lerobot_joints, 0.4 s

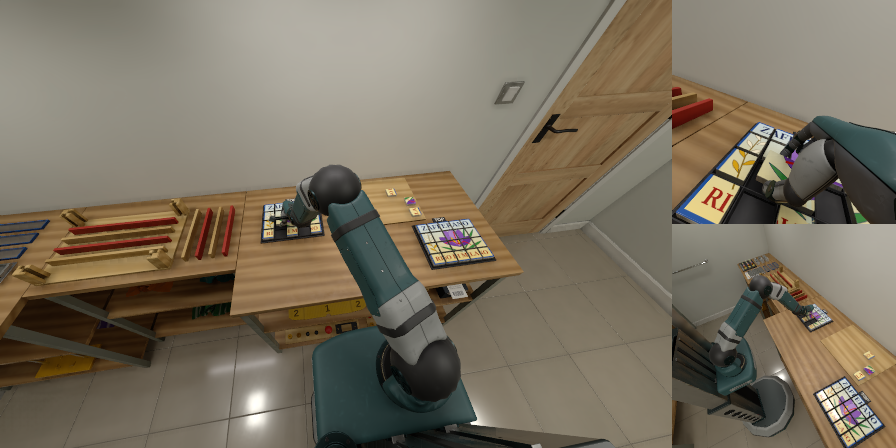R joints -23 55 94 -19 35, 672 301 49, 14 44 -89, 99 -7 12, 25, tips 16 19 124, 15 74 125, 6 45 63. Torso joints 650. Base. Head -8 51. Camera 16 163 796, 62 -9 -78, -14 -99 0
{"j1.pos": -23.5, "j2.pos": 54.8, "j3.pos": 94.1, "j4.pos": -19.1, "j5.pos": 35.3, "grip.pos": 26, "thumb_x.pos": 15.8, "thumb_y.pos": 19.5, "thumb_z.pos": 124.1, "index_x.pos": 14.8, "index_y.pos": 73.7, "index_z.pos": 125.3, "middle_x.pos": 6.5, "middle_y.pos": 45.3, "middle_z.pos": 62.8, "t1.pos": 649.7, "forward.pos": 0.0, "left.pos": 0.0, "turn_left.pos": 0.0, "pan.pos": -8.1, "tilt.pos": 51.0}

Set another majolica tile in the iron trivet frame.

{"j1.pos": -24.3, "j2.pos": 55.2, "j3.pos": 93.4, "j4.pos": -19.1, "j5.pos": 35.4, "grip.pos": 10, "thumb_x.pos": 16.1, "thumb_y.pos": 29.0, "thumb_z.pos": 122.4, "index_x.pos": 15.9, "index_y.pos": 63.8, "index_z.pos": 123.8, "middle_x.pos": 6.5, "middle_y.pos": 45.4, "middle_z.pos": 62.9, "t1.pos": 649.7, "forward.pos": 0.0, "left.pos": 0.0, "turn_left.pos": 0.0, "pan.pos": -8.1, "tilt.pos": 51.0}
